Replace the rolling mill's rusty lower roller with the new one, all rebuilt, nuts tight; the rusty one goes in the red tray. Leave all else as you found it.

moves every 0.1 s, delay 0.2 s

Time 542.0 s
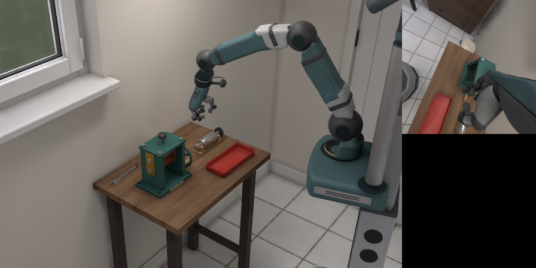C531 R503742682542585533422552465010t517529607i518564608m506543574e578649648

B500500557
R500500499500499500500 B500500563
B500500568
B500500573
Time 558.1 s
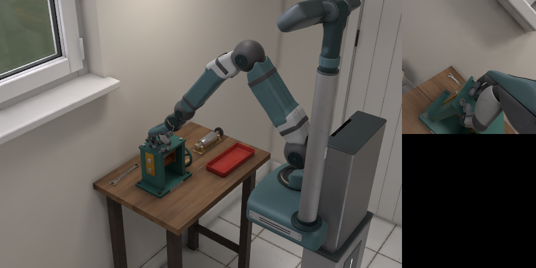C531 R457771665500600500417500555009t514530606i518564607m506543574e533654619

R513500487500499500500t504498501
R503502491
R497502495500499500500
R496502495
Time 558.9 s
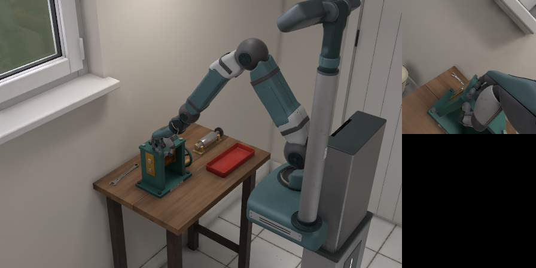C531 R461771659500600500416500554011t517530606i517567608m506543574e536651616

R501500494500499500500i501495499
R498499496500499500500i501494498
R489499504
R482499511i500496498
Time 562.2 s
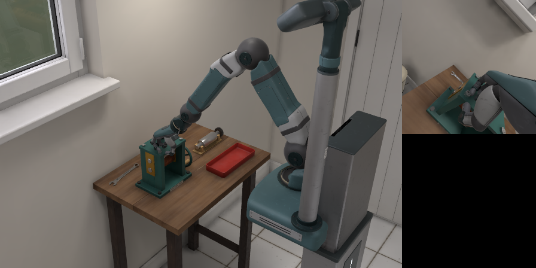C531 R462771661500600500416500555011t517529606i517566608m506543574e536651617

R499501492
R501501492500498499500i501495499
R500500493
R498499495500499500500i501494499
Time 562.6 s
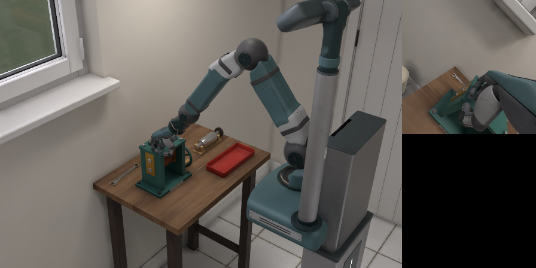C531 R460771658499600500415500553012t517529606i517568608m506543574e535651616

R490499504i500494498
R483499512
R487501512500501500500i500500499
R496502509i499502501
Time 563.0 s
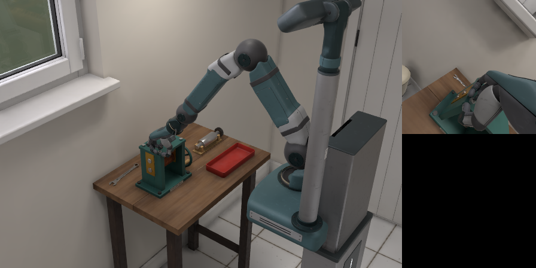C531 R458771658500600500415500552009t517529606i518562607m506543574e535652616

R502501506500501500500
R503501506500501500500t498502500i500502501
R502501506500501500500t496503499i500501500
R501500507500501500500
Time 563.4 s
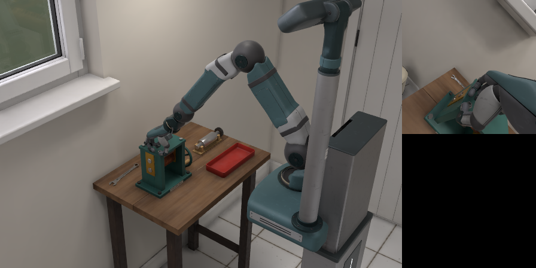C531 R456771661500600500415500553011t521527607i518564608m506543574e533654617

R499501507500501500500t495504498
R497500507
R498499507500501500500t498504498
R502498504500502500500t500504498
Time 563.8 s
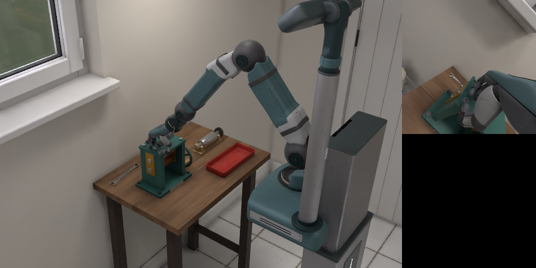C531 R458771664500600500416500554011t516528607i518564608m506543574e533654618

R512499496500501500500t501503499
R519499488t502502499
R513500488t502499501
R503502491500499500500t502498501
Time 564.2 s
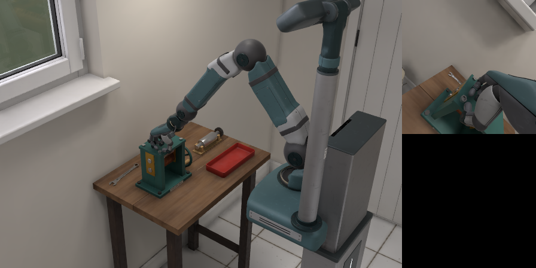C531 R460771663500600500417500555007t515532605i518564608m506543574e534653618

R497502495
R496501495500499500500
R497501494500498500500t500499500
R498501493i500497499
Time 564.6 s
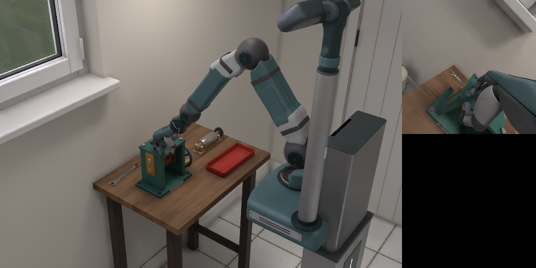C531 R462771660500600500416500555010t517530606i517566608m506543574e536651616

R499501493i501496499
R501501493500498499500i501495498
R501500493i501494498
R498499495500499500500
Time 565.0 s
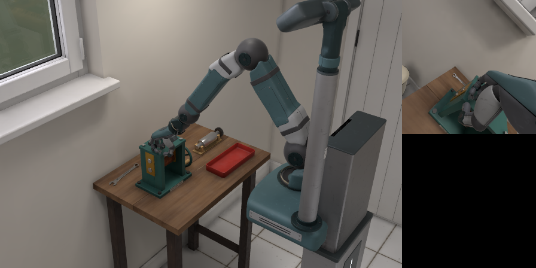C531 R460771658500600500415500553011t517529606i517568609m506543574e535651616

R489499504i501494498
R482500512
R487501512500501500500i500500501
R497502509i499502501
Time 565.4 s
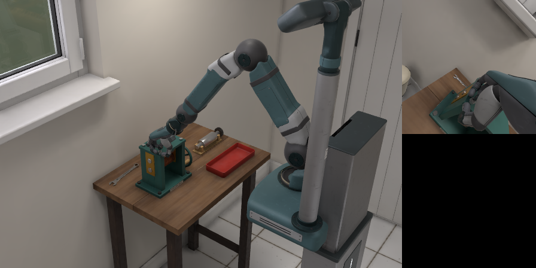C531 R457771658500600500415500552009t517529606i518562607m506543574e535652616

R503500506
R503500505500501500500i500502500
R502501506i500501500
R501500507500501500500t496503499
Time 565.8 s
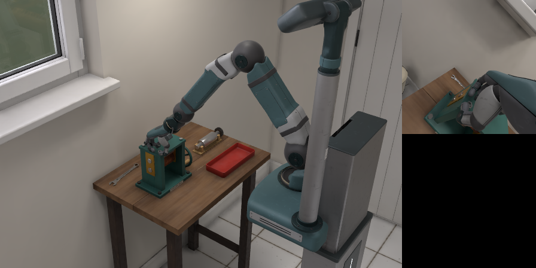C531 R456771661500600500415500553011t520528607i518564608m506543574e533654617

R499500507t495503499
R497500507500501501500t495504498
R498499507500502501500
R502498505t500504498
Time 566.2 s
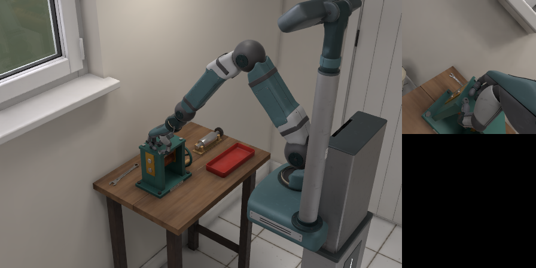C531 R458771664500600500416500554011t516528607i518564608m506543574e533654618

R511498496t502503499
R518500488
R514501487500499500500t502499501
R504502491t502498501
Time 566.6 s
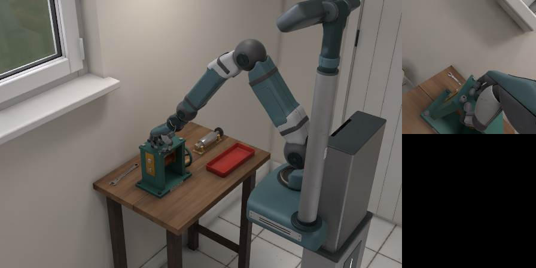C531 R460771663500600500417499556007t515531605i518564608m506543574e534653618

R497502495499499499500
R496501495
R497501494500498500500
R498501493i500497499
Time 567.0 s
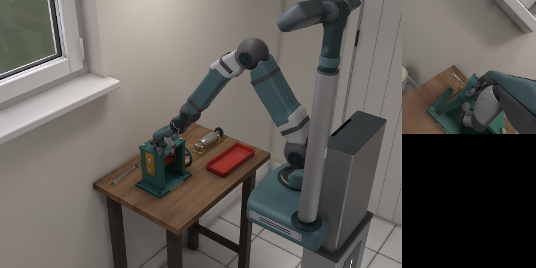C531 R462771660500600500416500555010t517530606i517566608m506543574e536651617

R499501493i501496499
R501501493500499499500i501495499
R501500494500498499500i501494499
R498499495
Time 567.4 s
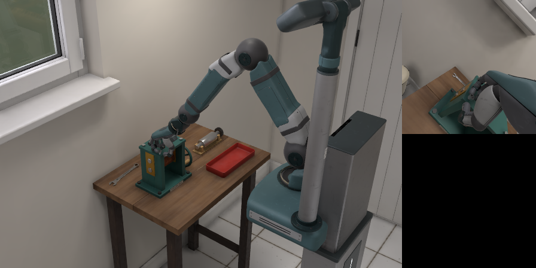C531 R460771658500600500415500553011t518529606i517568608m506543574e535651616

R493499500i501494498
R491500506
R496501510500501500500i500500499
R502501511500502500500i499502501
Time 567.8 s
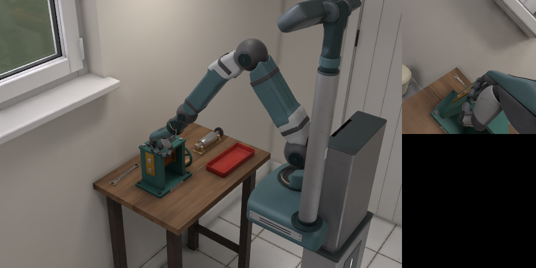C531 R459771657500600500415500552008t518529606i518562607m506543574e535651615

R504500507i499503501
hold
hold
hold
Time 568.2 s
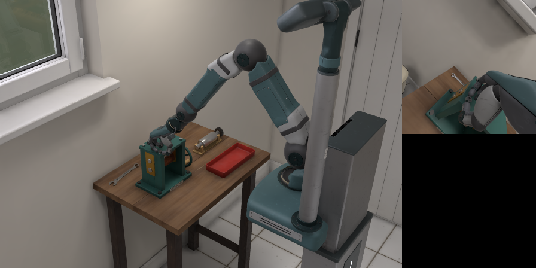C531 R459771661501600500416501554009t518530606i518564608m506543574e534652617

R503500504500501501500
R505499507500502501500
R508499504
R509500498
R506500493
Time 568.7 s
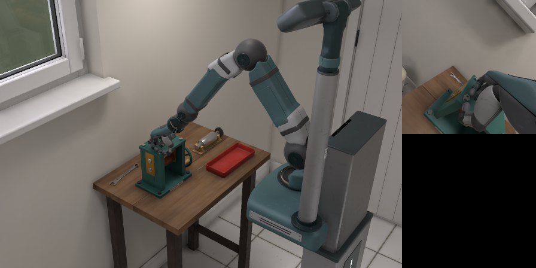C531 R460771662500600500417500555009t518530606i518565608m506543574e535652617

R501500491500499500500
R499501491500498500500
R497501491500498499500
R494500490500497499500i501495498
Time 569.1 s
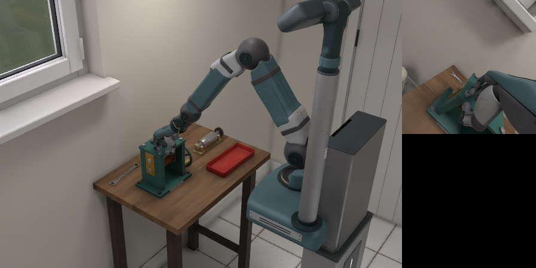C531 R462771661500600500416500555011t518530606i517567609m506543574e536651616

R493500492i501493498
R493500503500500500500
R496500514500502500500i501495498
R505500513500503500500i500498499
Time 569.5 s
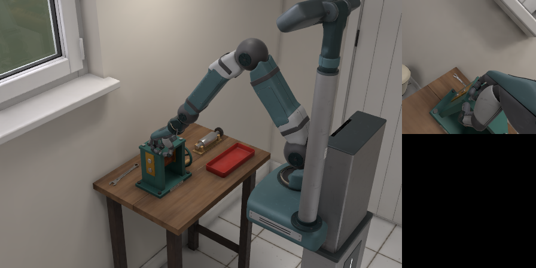C531 R460771657500600500415500552010t518529606i517566608m506543574e535651615

R513500506i500501500
R510500498
R504501493i500502501
R499502491500499500500
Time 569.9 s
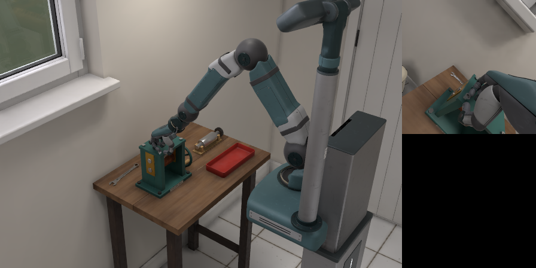C531 R461771662500600500416500555008t518530606i518563607m506543574e536652617

R497501491500498500500
R494500492500497500500
R491500493i501494499
R491500497500498500500i501494498
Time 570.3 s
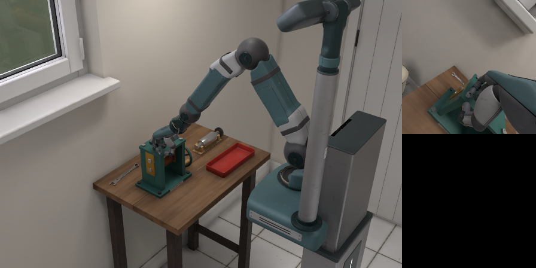C531 R461771659500600500416500554012t518530606i517569609m506543574e536651616

R493499503
R498500508500501500500i500500499
R503501509500502500500i500501500
R504501506500502500500
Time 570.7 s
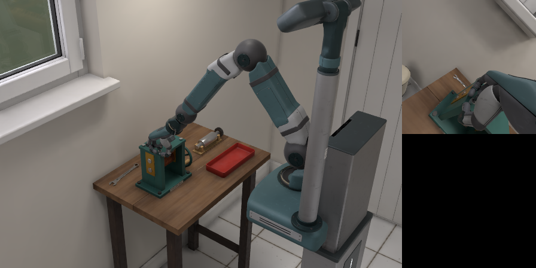C531 R458771658500600500415500552009t518529606i518563607m506543574e534652616

hold
hold
hold
R500500501502497499500
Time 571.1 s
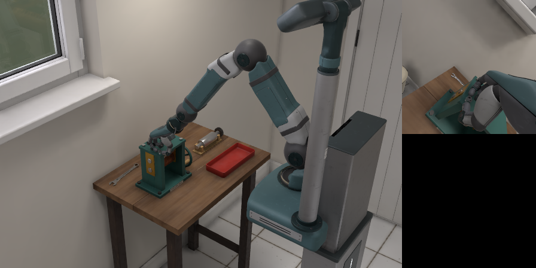C531 R459771661500600500416500554009t518530606i518564607m506543574e534652617

R500500501504494498500
R499500500505492497500
R499500499505490496500
R500500500505491496500
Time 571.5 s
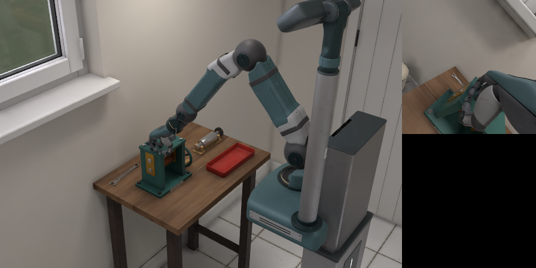C531 R459771661502600504413500549009t518530606i518564607m506543574e534652617

R500499500504494498500
R500499500502497499500
hold
hold
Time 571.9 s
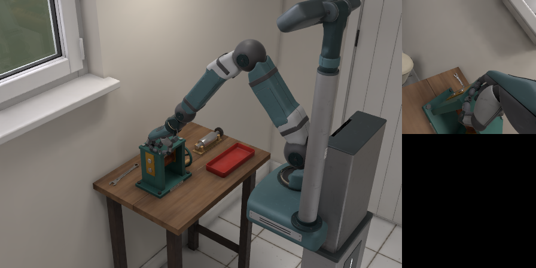C531 R459771661506599511408501539009t518530606i518564607m506543574e534653617

Rt500505500i500496501
hold
Ri500495500
Rt500499500i501495500
Rt500497500i501495500
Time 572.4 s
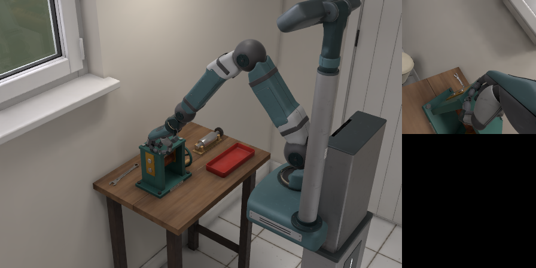C531 R459771661506599511408501538005t518533606i518561608m506543574e534652617

Rt500499499i500499499
Rt500502499i500498498m500500499
Rt501505498i501496497m500500497
Rt501506498i501495497
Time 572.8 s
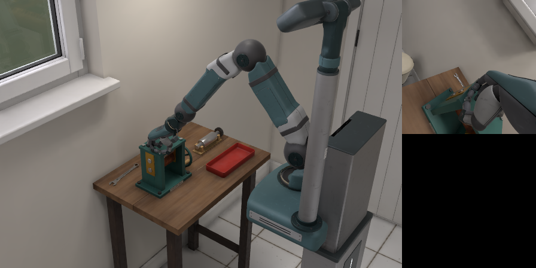C531 R459771661506599511408501539004t518532606i519558608m506543574e534652617

Ri501494497m500500497
Rt500506498i501494497m500500497
R500500500502497499500m500500497
R500500500504494498500m500500497
R500500500505492497500m500500497
R500500499505491496500
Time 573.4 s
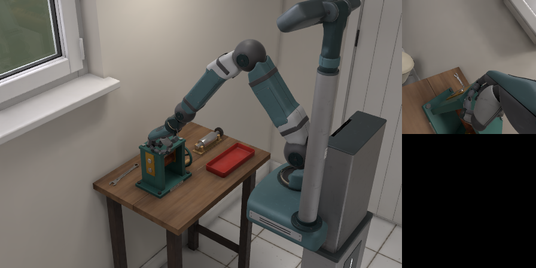C531 R459771661506599512407501537001t518534606i519557607m506544569e534653617

R500500499506490496500m500500497
R500500500506490497500
R500500499506491497500
R500500499505491497500m500501498
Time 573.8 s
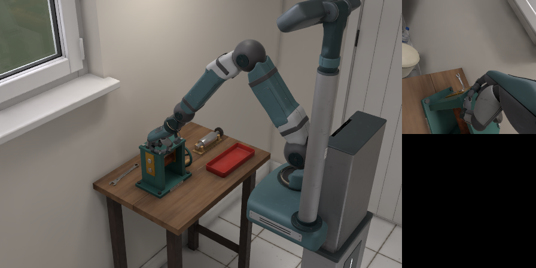C531 R459771662509597521403504524001t518534606i519557607m506544566e534653616

R500500500505491496500
R500500500505491496500
R500500499505491497500
R500500499504493497500
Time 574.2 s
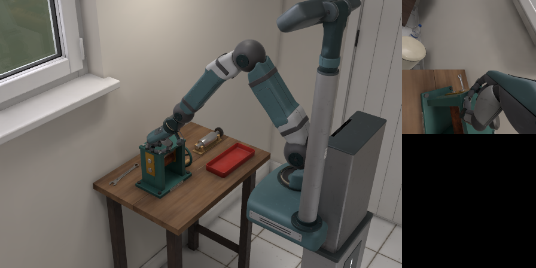C531 R459771662510595530401507511002t518534606i519557607m506545563e533653616

R501500500504494498500
R501500500504494498500
R500500500503494498500
R500500500503494498500
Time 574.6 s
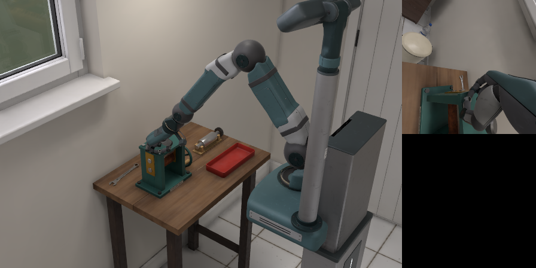C531 R459770662510592538401510501002t518534606i519557607m506545563e533652615

R501500500503494498500
R501500500503495498500
R500500500503495498500
R501500500503494498500
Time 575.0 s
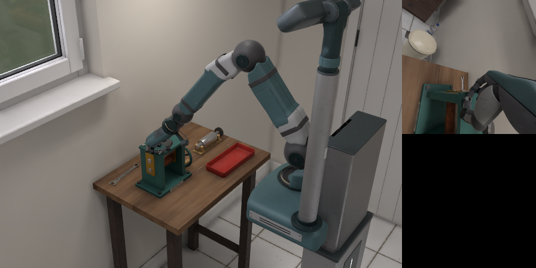C531 R458770662509590544401514493002t518534606i519557607m506545563e533652615

R501500500504494498500
R501500500503495498500
R501497500
R501494500499501501500
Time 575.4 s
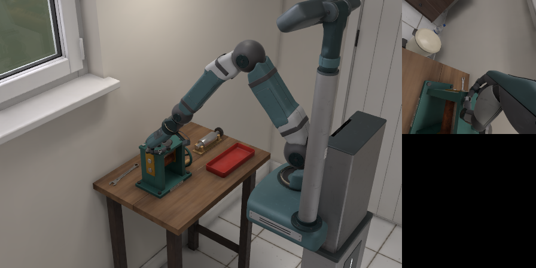C531 R458770662508587549403517485002t518534606i519557607m506545563e533652615

R500493500497506502500
R500494500494509503500
R500495501493511504500
R500496501493512505500
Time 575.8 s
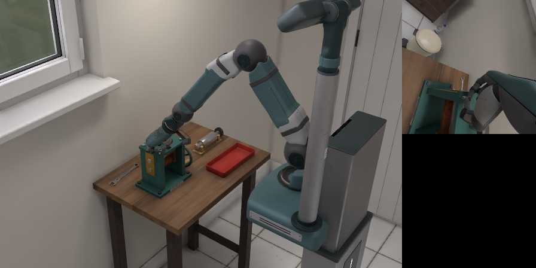C531 R459768662508588548402517487002t517534606i519557607m506545563e534651614

R500496501493511504500
R500496500494511504500
R500496500493511504500t501506497i500494498
R501496500493511504500
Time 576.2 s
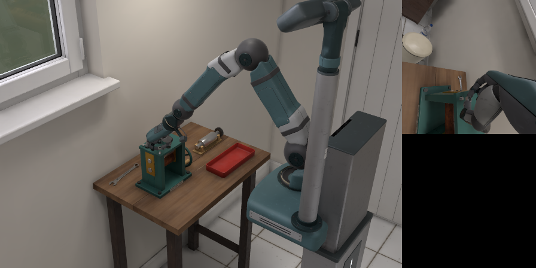C531 R459766662510592537401510502002t517534606i519557607m506545563e535651614

R501496501493512505500
R501495502492513505500
R501495503492514505500
R501495503491515505500
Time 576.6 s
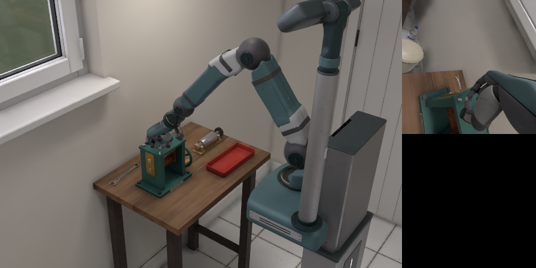C531 R459765662509596525402505519002t518535606i518557608m506545563e537650614

R501495502491515505500
R499495500492514506500
R492496488492510505500
R484497475493505504500
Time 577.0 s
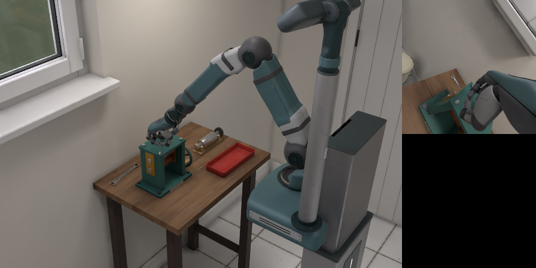C531 R459763662506599510408501539001t518535606i518558608m506545563e538649614

R477502464496499503500
R474509460498493501500
R479526467500493500500
R486541479500495500500
